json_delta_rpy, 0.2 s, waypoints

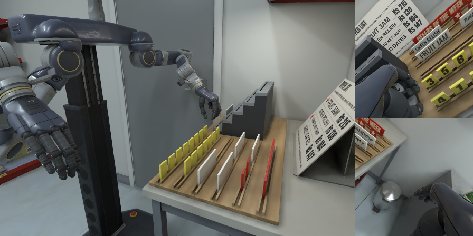R 320 -422 176, 0 0 -100, 100 0 0, 96, tips 15 -12 123, 21 106 124, 4 106 125, -13 107 122, -28 104 102. L 425 220 108, 5 1 -100, -100 4 -5, 21, tips 15 -29 124, 23 -64 125, 6 -65 125, -10 -40 66, -22 -39 60. Base. Camera 729 -638 378, -46 84 -29, 88 47 -3

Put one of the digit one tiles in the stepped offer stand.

{"right": {"position": {"x": -0.2, "y": 0.1, "z": -0.1}}, "left": {"position": {"x": -3.4, "y": -50.1, "z": -4.5}, "rotation": {"roll": -0.5, "pitch": -0.4, "yaw": 1.0}, "grip": 0.22, "thumb": {"thumb_x": -0.1, "thumb_y": -0.1, "thumb_z": 0.3}, "index": {"index_x": 0.0, "index_y": -0.1, "index_z": 0.0}, "middle": {"middle_x": 0.0, "middle_y": 0.2, "middle_z": -0.1}, "ring": {"ring_x": 0.0, "ring_y": -0.1, "ring_z": 0.1}, "little": {"little_x": 0.2, "little_y": 0.0, "little_z": 0.0}}}
